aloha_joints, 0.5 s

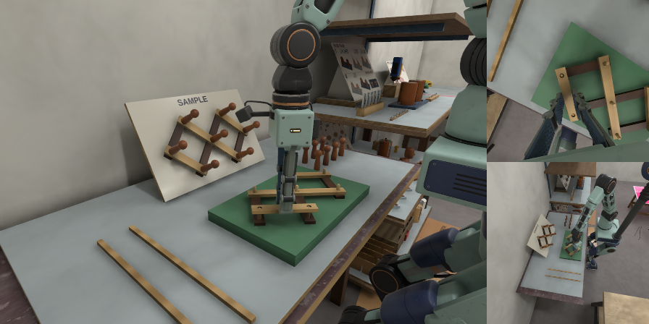R joints -43 26 6 125 -5 29 6, 293 288 805, 0 0 -100, 72 -70 0, 21. Torso joints 290. Base. Camera 25 705 1073, 63 -69 -36, -74 -67 0
[-0.743, 0.456, 0.098, 2.177, -0.082, 0.510, 0.103, 0.15, 0.290, 0.000, 0.000, 0.000]

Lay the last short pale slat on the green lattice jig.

[-0.747, 0.492, 0.092, 2.179, -0.089, 0.472, 0.109, 0.00, 0.290, 0.000, 0.000, 0.000]
